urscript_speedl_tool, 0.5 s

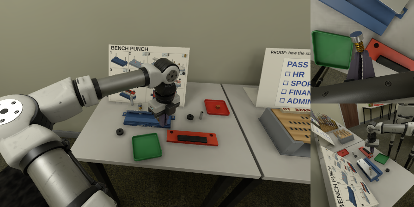R 33 430 394, 1 100 -1, 81 0 59, 4. Base. Head 5 40. Camera 516, 0 64 77, 100 0 0

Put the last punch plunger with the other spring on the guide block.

speedl(in_tool([0.123, 0.046, -0.007, -0.01, 0.00, -0.21]), a=5)
rq_move(254)
set_base([0.000, 0.000, 0.000])
set_head([0.00, 0.00])
